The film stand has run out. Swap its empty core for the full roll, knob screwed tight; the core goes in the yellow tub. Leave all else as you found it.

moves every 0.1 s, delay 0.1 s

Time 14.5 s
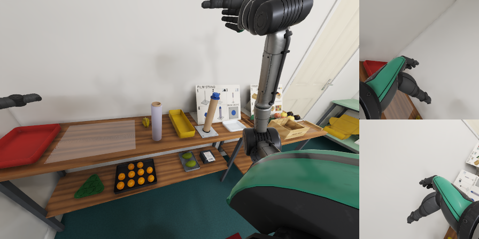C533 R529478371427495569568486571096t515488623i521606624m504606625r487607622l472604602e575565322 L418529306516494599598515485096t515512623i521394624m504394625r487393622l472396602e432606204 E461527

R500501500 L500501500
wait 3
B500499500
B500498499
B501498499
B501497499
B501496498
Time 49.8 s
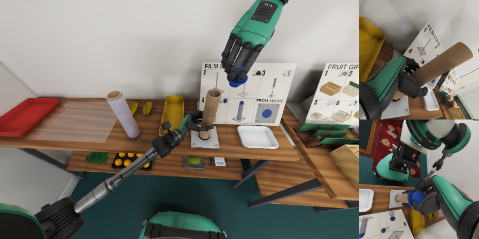C548 R546542328499598522441517421033t514525624i522573626m504574626r488565622l472567610e597497264 L530598334600500506506500400051t515486624i521421625m504420625r488420622l473419609e422601246 E506539

R531500489512514503500 Lt500490498i500505499m500501499r500502500l500502500
R530499489512514503500t503530490i499480495m501488497 Lt501477495i500510498m500504498r500503499
R530500487512514502500 Lt502469492i500516497m500508498r500505499l500502500
R529500488512513502500 Ll500503500
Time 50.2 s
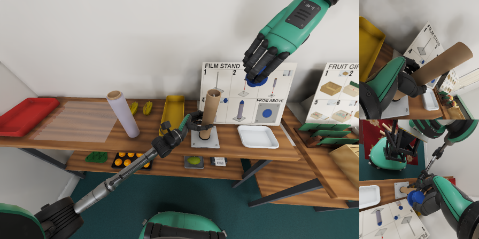C548 R558541325501592539426527438033t514525624i522572626m504574626r488565622l472567610e613502250 L531597333600500506506500400041t516481624i521425625m504424625r488424622l472424609e422601246 E506539

R528500489512513502500e519514473 Lt502470491i499519496m500510498
R526500490511512502500e516515475
R520500491509509502500e510512484 Lt502469491m500509498
R513501493505506502500e505508492 Lt502470491i500517496m500508498l501503500
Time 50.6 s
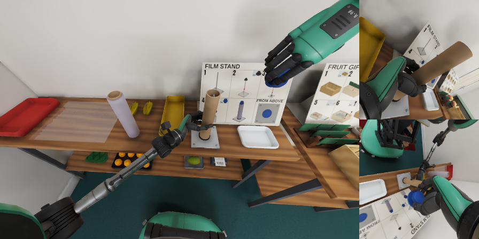C548 R570541322507585553416533458033t514525624i522572626m504574626r488565622l472567610e623510235 L530598334600500506506500400039t516480624i521426625m504425625r487424622l472425609e422601246 E506539

R506500496502503501500
Lt502472493i499515497m500507499
Lt502474493l500502500
Li499514497
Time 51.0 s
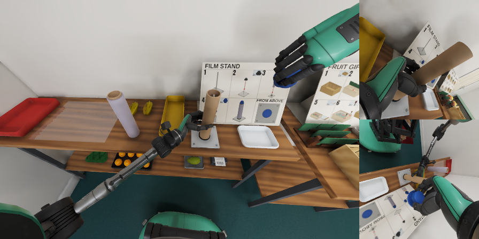C548 R574541320509582556413534464033t514525624i522572626m504574626r488565622l472567610e626513231 L531597333600500506506501400039t515480624i521426625m504425625r487424622l472425609e422601246 E506539

Lt501476493m501506498
L500498498t501477494i500513497
L500492498t501478495
L499480498t502476494
Rt504529490i498481495m500488496 L500466498t502475494m500506499
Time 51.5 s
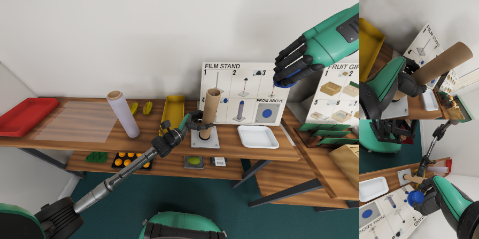C548 R574541320509582556413534464033t514525624i522572626m504574626r488565622l472567610e626512231 L531595333600500506506500400040t515481624i521427625m504426625r487425621l472425609e422601246 E506539

R500500497501500500500 L500455498
L500448498t500473493i500514497l500502500
L500444498e500489526
Rt503530489 L500443498t500474493e501487530
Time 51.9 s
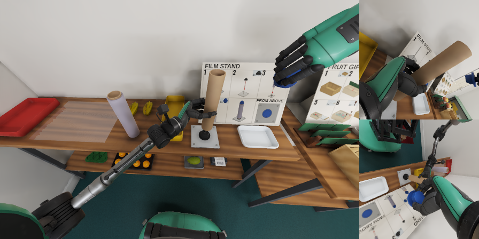C548 R574541320509582557413534464033t515525624i522572626m503573626r488565622l472567610e626513231 L530577333600500507507500400039t516481624i521426625m504426625r487425621l472426609e422600249 E506539

L500443498e503487532
L500444498e507487532
L500443498501501500500
L500442498
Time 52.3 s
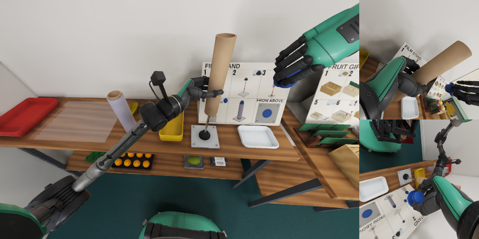C548 R574541320509582557413534464033t515525624i521573626m503573626r488565622l472567610e626513230 L530553334600500507507500400039t516481624i521426625m504426625r487425621l472427609e423596258 E506539

L500446498500500501500
L498453498499499502500
L496463499497497503500
L494476501495495505500
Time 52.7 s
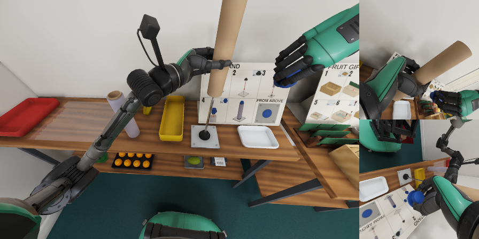C548 R574541320509582557413534464033t515525624i521573626m503573626r488565622l472567610e626513230 L530533334600502507507499400039t516481624i521426625m504426625r487425621l472427609e427589271 E506539

L492488502493493508500
L490501503491491510500t499475493l501502500e502484517
L489509503490490511500e501485514
L488513504489489512500
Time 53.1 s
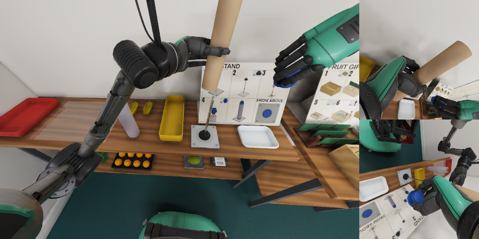C548 R574541320509582557413534464033t515525624i521573626m503573626r488565622l472567610e626513230 L526529336598514517518489402039t516481624i521426625m504426625r487425621l472427609e429583278 E506539

Rt502530489i499480494 L487513504489489512500
L488514505488489512500
L488514505488489512500
L488514505489489513500
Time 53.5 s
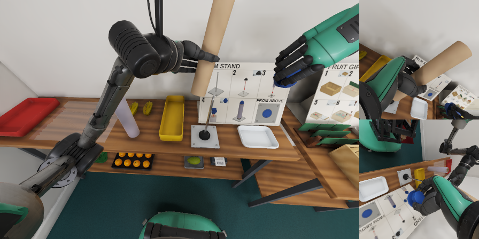C548 R574541320509582557413534464033t515525624i522572626m503573626r488565622l472567610e626513231 L521535338590532528536478409039t516481624i521426625m504426625r487425621l472427609e431578283 E506539

L488514505489489513500
L489514505489489512500
L489513504488490512500
L488513505488489512500
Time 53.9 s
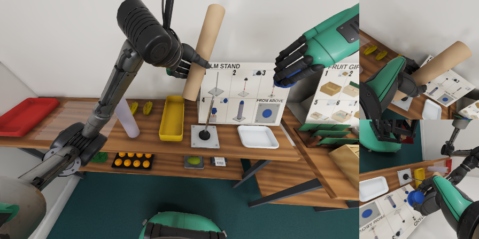C548 R574541320509582557413534464033t515525624i522572626m503573626r488565622l472567610e626513230 L516542341579552534553471420039t516481624i521426625m504426625r487425621l472427609e434572288 E506539

L488513505489489512500
L489514506489489512500e509484509
L490514505489490512500e499473512
L490514505489490512500e486455515
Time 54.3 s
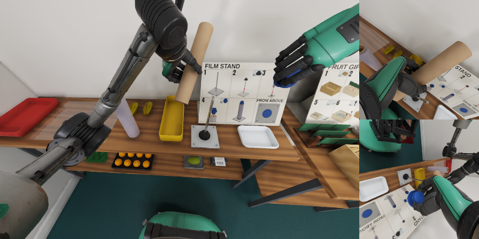C548 R574541320509582557413534464033t515525624i522572626m503573626r488565622l472567610e626513230 L511548344564569534569469435039t516481624i521426625m504426625r487425621l472427609e438567291 E506539

L487514506488489513500t498474493e482446514
L486514507488488512500e488446511
L487514506488489512500e496452508
R500501498 L488515506488489512500e502457505
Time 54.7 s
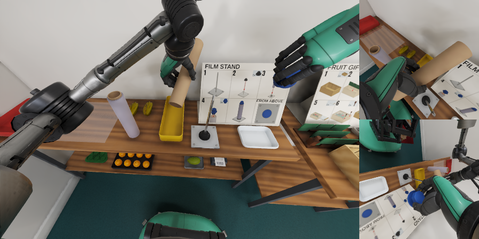C548 R574541320509582557413534464033t515525624i522572626m503573626r488565622l472567610e626513230 L506555347546584531583473451039t515481624i521427625m504426625r487425621l472426609e433548297 E506539

L488514507488489512500e511461504
L488514507489489512500e514466502
L488515506489490511500e519472502
L489517506489490511500e524479502
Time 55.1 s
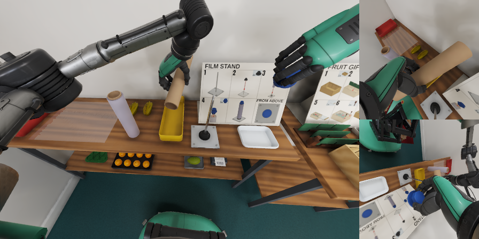C548 R574541320509582557413534464033t515525624i522572626m503573626r488565622l472567610e626513231 L500561350527594522593481469039t515481624i521427625m504426625r487425621l472426609e434531298 E506539

L490521506490491510500e525488502
L491526506491492509500e527497503
L493531506492493508500e527503502
L494537506493493507500e529506502
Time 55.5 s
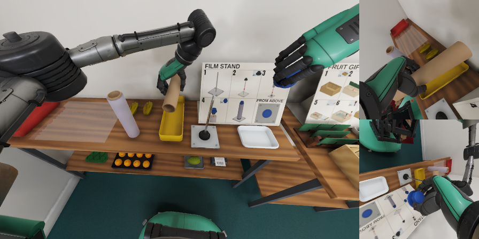C548 R574541320509582557413534464033t515525624i522572626m503573626r488565622l472567610e626513230 L496570353512599510598490483039t515481624i521427625m504426625r487425621l472426609e441525298 E506539

L494542505495494506500e527507501
L495547505496496505500e527515501
L496550505497497504500e527524501
L497552504497498503500e528531500
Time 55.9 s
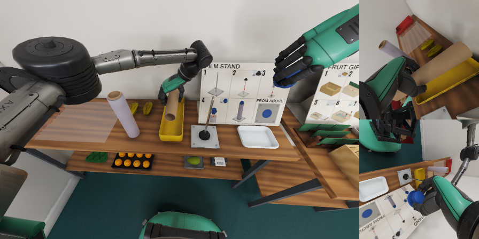C548 R574541320509582557413534464033t515525624i522572626m503573626r488565622l472567610e626513231 L494588356503600503600497491039t515481624i521427625m504426625r487425621l472426609e449527299 E506539

L498547503498498502500e526530498
L498534501
L498520499500499500500
hold
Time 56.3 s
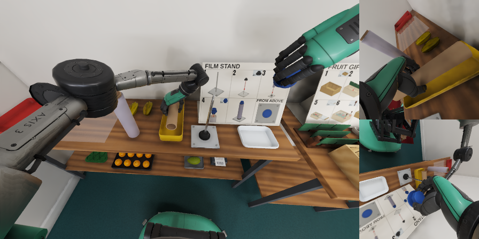C548 R574541320509582557413534464033t515525624i522572626m503573626r488565622l472567610e626513230 L493605357500600500600500494039t515481624i521427625m504426625r487425621l472426609e455536299 E506539

Rm502488496
L499500498
hold
hold
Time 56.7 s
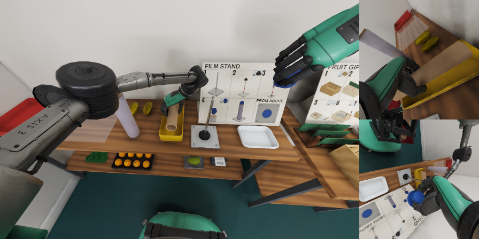C548 R574541320509582557413534464033t515525624i522572626m505574626r488565622l472567610e626513231 L493606358500600500600500494039t515481624i521427625m504426625r487425621l472426609e455537299 E506539

hold
hold
hold
L498500497
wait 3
L499506497499500501500
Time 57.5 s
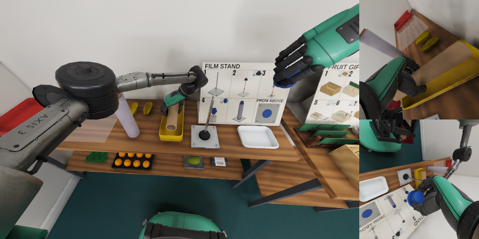C548 R574541320509582557413534464033t515525624i522572626m505574626r488565622l472567610e626513230 L493606358500600500600500494039t515481624i521427625m504426625r487425621l472426609e455537299 E506539

L500514497
L501524498498501500500
L501529499498501500500
L500528498
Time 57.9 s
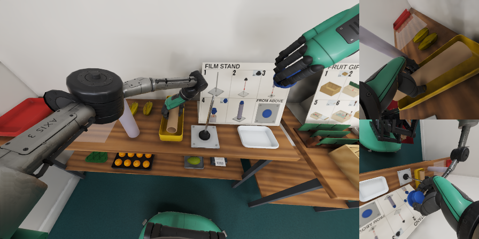C548 R574541320509582557413534464033t515525624i522572626m505574626r488565622l472567610e626513231 L493613358500600497600500493039t515481624i521427625m504426625r487425621l472426609e458541298 E506539

L500522497499500500500t499481496i500510498m500504499r501502500l500501500e521525491
L499513496t499493499i500503500m500502500r500501500e516521493
L498508495t500501500i500499500m500499500r500499500l500499500e514516494
L498503496t500501500m500499500r500499500
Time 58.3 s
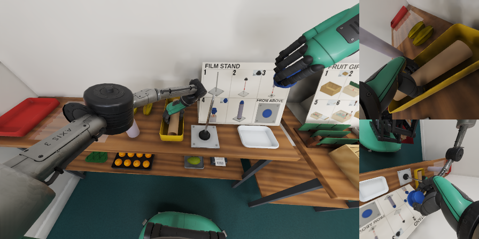C548 R574541320509582557413534464033t515525624i522572626m505574626r488565622l472567610e626513230 L493621358499600496600500493041t515482624i521426625m504426625r487425622l472426609e462548297 E506539

Lt500501500i500498500m500498500r500498500l500498500
Lt500502500i500498500m500496500r500498500l500497500
Lt500504500i500496500m500494500r500497500l500496500
Lt500505500i500498500
Rt504530490i498480494 Lt500506499m500493499
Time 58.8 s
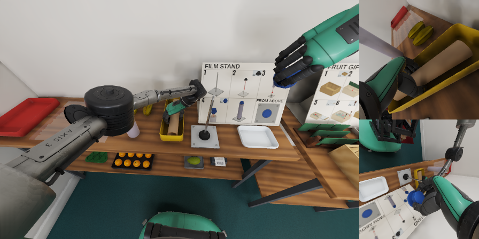C548 R574541320509582557413534464033t515525624i522572626m505574626r488565622l472567610e626513231 L493621358499600496600500493043t515482624i521423625m504425625r487422622l472423609e462549297 E506539

Lt500507499m500492499
Lt500508499m500491500
Lt500509499m500490500
L498498496t500511500m500490500
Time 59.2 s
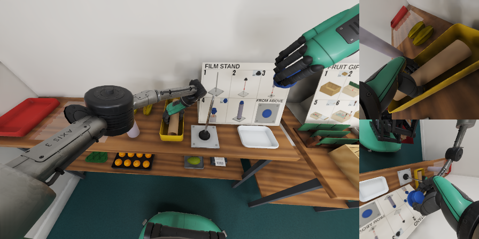C548 R574541320509582557413534464033t515524624i522572626m505573625r488565622l472567610e626513231 L493621358499600496600500494042t516481624i521422625m504425625r487421622l472421609e462549297 E506539

L498492496t500512500m500489500
L499478497501501500500t500513499m500489499
L499465497501502499500t500512499i500501500r500501500l500501500
L499454496502504498500t500516499i500495500m499485499r500496500l500493500
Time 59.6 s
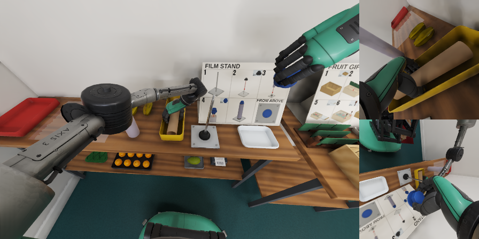C548 R574541320509582557413534464033t515524624i521572626m505573625r488565622l472567610e626513230 L493617358499600496600500493047t515484624i521422625m504422625r487421622l472421609e460547297 E506539

L499450494503507497500t500509500i500489500m500490500r500490500l501490500
L500448492505510496500t500508501i500485500m500491501r500485500l501487498
L500446492506513495500t500507501i500485500m500493501r500485500l501489497
L500445491506514495500e477464499
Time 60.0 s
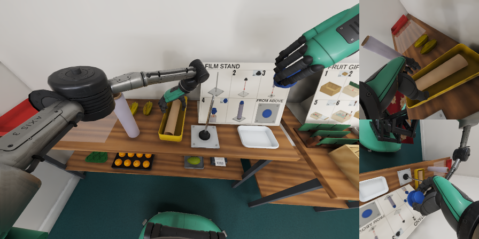C548 R574541320509582557413534464033t515524624i521572626m505573625r488565622l472567610e626513230 L494597357503600501599497484076t515500624i521411625m504406625r487411622l473411609e449538299 E506539

L499445491506514494500m500498500l499494498e479455496
L497447490506514494500e477461493
L494451490506514494500e474476492
L488457489507515494500e470484491
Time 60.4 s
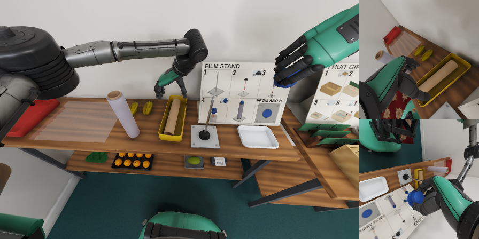C548 R574541320509582557413534464033t515524624i521572626m505573625r488565622l472567610e626513231 L494575355512599509593492464088t515505624i521402625m504402625r487402622l472403606e437521297 E506539

L482463489507515494500
L474469488507515494500
L468475487507515494500
L461483485507516493500
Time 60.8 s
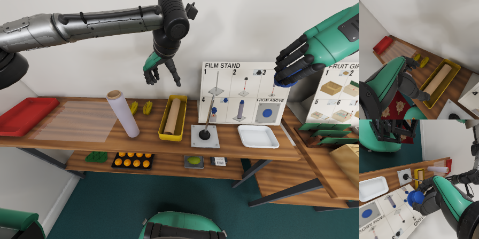C548 R574541320509582557413534464033t515524624i521572626m505573625r488565622l472567610e626513230 L488558351522596516582490444088t515505624i521402625m504402625r487402622l472403606e420515291 E506539

L456489484507516493500
L451494484507516493500
L448496484507516493500
L445498484507516493500
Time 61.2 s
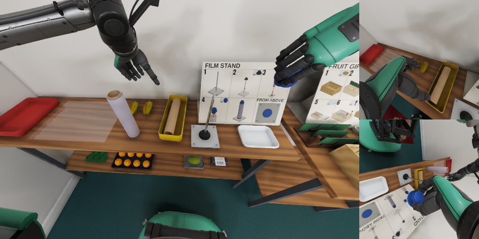C548 R574541320509582557413534464033t515524624i521572626m505573625r488565622l472567610e626513230 L471552345535592520567490426088t515505624i521402625m504402625r487402622l472403606e395520276 E506539

L445498484508516493500
L446499484508516493500
L447500484508516493500
L451510486506514494500
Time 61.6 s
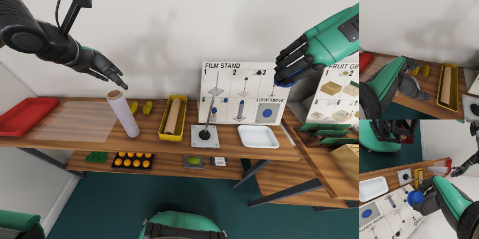C548 R574541320509582557413534464033t515524624i521572626m505573625r488565622l472567610e626513230 L450551339548586520547495412088t515505624i521402625m504402625r487402622l472403606e377530247 E506539

L457522488505511495500
L468528491504508496500
Rt502531490m500489497 L478525493503505498500
L488515496
